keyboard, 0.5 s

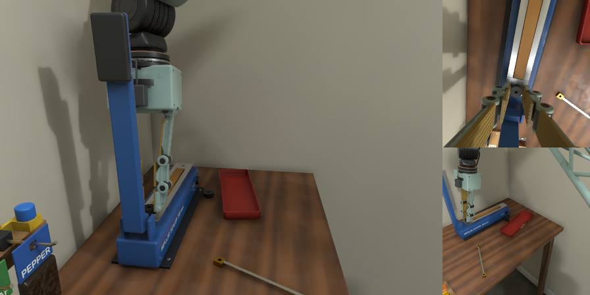R -135 295 574, 1 97 -23, 100 -3 -8, 26. Camera 400, 0 32 95, 100 -1 0

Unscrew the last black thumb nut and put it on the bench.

> a2 f1 q42 z10
